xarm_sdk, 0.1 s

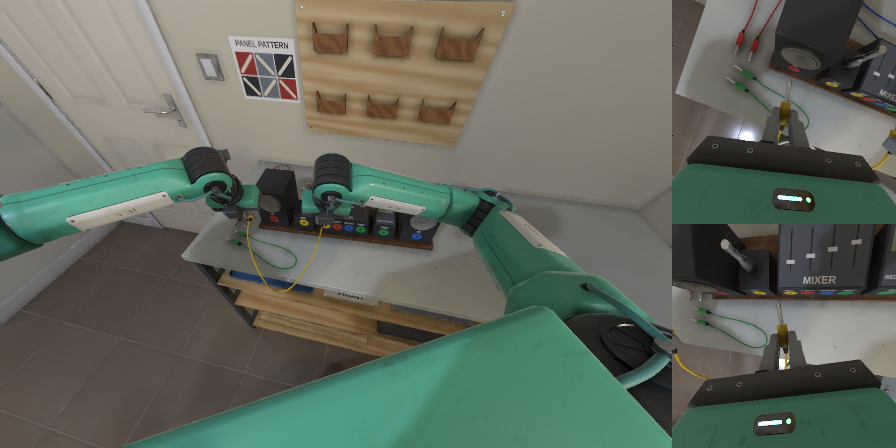R 544 -102 184, 37 4 -93, -23 -96 -13, 14. L 614 85 191, 36 -13 -93, -26 -97 4, 14. Base. Camera 131 -22 635, 64 -18 -75, -28 -96 0
right.set_servo_cartesian([544.0, -102.4, 183.6, -171.8, -20.5, -16.2])
right.set_gripper_position(105)
left.set_servo_cartesian([613.8, 85.1, 191.0, 177.8, -22.2, -14.0])
left.set_gripper_position(105)
base.move(0.0, 0.0, 0.0)

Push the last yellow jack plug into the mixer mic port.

right.set_servo_cartesian([543.3, -89.7, 140.0, -176.0, -19.8, -21.3])
right.set_gripper_position(0)
left.set_servo_cartesian([625.6, 83.2, 153.5, 179.7, -21.0, -20.8])
left.set_gripper_position(0)
base.move(0.0, 0.2, 0.0)
